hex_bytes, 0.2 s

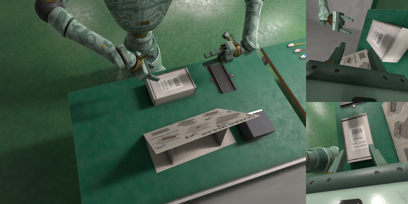R 25 725 488, 61 77 19, 32 -2 -95, 60. L 269 726 564, -94 16 -30, 15 99 6, 59. Base. Camera 1737, 2 90 43, 100 -3 0

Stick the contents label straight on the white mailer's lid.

done
